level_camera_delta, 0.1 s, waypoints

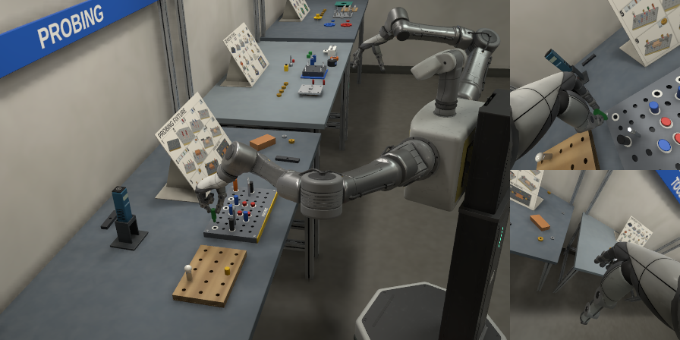R 446 702 2125, 0 100 0, -82 0 58, 104, tips 9 -10 133, 25 112 135, 7 113 135, -11 113 131. L -183 896 1375, 0 100 -1, 97 0 -23, 3, tips 16 -36 134, 17 -63 135, 7 -48 70, -11 -45 61. Base. Camera 1000, -3 48 87, 100 5 0

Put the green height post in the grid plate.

R500500500500500500500 L534504645500500500497t501489497i502511497m500499497r499498499 B499500500
